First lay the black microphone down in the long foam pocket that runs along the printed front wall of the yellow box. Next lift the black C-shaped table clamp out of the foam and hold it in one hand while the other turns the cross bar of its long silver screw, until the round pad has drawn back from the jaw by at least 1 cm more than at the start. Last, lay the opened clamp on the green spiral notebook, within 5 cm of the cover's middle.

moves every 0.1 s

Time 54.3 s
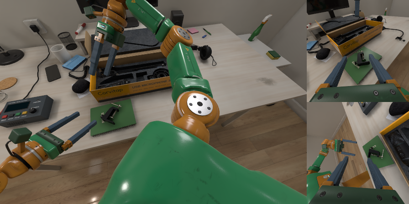C558 R453568322459571443524569569060e516546329 L437596294536544583591502459070e425578194

done
